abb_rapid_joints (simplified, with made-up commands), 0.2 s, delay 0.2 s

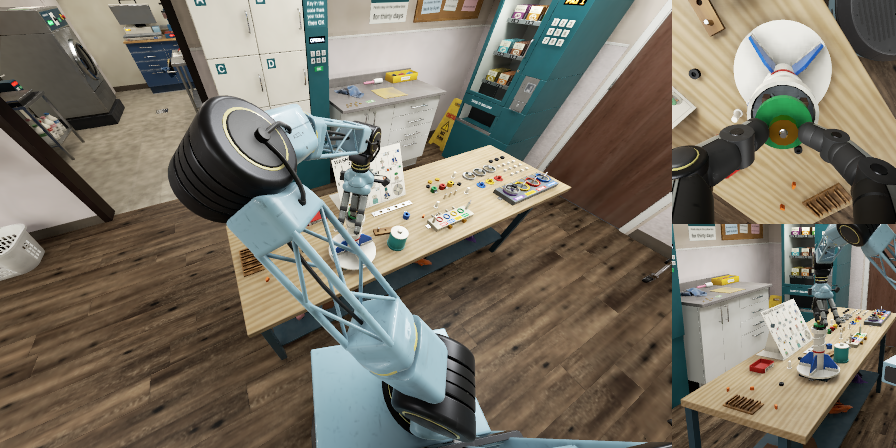R joints -60 43 -80 113 48 67 164, 625 27 290, 0 1 -100, -91 42 1, 25, tips 0 -26 176, 30 125 157, 0 23 178, -30 120 161. Torso joints 505. Base. Camera 19 192 876, 67 -10 -74, -14 -99 0
MoveAbsJ [-59.6,43.4,-80.0,113.3,47.9,67.3,164.4], v10, fine, tool0;
g_MoveTo 25.1;
Set_thumb [0.0,-25.7,175.8];
Set_index [30.3,124.6,157.0];
Set_middle [0.0,22.7,178.2];
Set_ring [-30.3,120.4,160.8];
Set_torso [505.3];
Set_base [0.0,0.0,0.0];

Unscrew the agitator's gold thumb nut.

g_MoveTo 6.4;
Set_thumb [0.0,-5.0,167.6];
Set_index [30.3,115.2,164.5];
Set_middle [0.0,-8.4,164.1];
Set_ring [-30.3,114.6,165.3];
Set_base [-0.1,0.0,0.0];
